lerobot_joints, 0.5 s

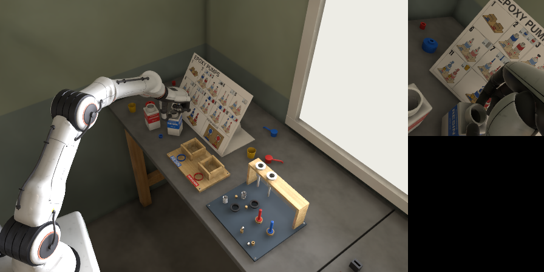R joints -41 46 73 -36 32 33, 684 505 918, 2 2 -100, 94 35 3, 18, tips 24 38 154, 25 91 156, 9 62 103, -14 57 92, -30 56 83. Torso joints 525. Base. Camera 241 -658 1942, 33 65 -68, 89 -46 -1
{"j1.pos": -40.9, "j2.pos": 45.6, "j3.pos": 72.6, "j4.pos": -35.7, "j5.pos": 32.1, "j6.pos": 33.3, "grip.pos": 13, "thumb_x.pos": 23.8, "thumb_y.pos": 37.7, "thumb_z.pos": 154.2, "index_x.pos": 24.5, "index_y.pos": 91.4, "index_z.pos": 156.0, "middle_x.pos": 9.0, "middle_y.pos": 61.7, "middle_z.pos": 102.8, "ring_x.pos": -13.9, "ring_y.pos": 57.0, "ring_z.pos": 91.6, "little_x.pos": -30.0, "little_y.pos": 55.8, "little_z.pos": 82.7, "t1.pos": 525.3, "forward.pos": 0.0, "left.pos": 0.0, "turn_left.pos": 0.0}

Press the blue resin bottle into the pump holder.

{"j1.pos": -39.3, "j2.pos": 36.2, "j3.pos": 78.7, "j4.pos": -48.3, "j5.pos": 44.5, "j6.pos": 49.8, "grip.pos": 1, "thumb_x.pos": 25.5, "thumb_y.pos": 55.2, "thumb_z.pos": 147.4, "index_x.pos": 27.6, "index_y.pos": 74.3, "index_z.pos": 148.6, "middle_x.pos": 9.0, "middle_y.pos": 61.5, "middle_z.pos": 94.1, "ring_x.pos": -13.8, "ring_y.pos": 57.9, "ring_z.pos": 83.7, "little_x.pos": -29.7, "little_y.pos": 57.6, "little_z.pos": 76.0, "t1.pos": 525.3, "forward.pos": 0.0, "left.pos": 0.0, "turn_left.pos": 0.0}
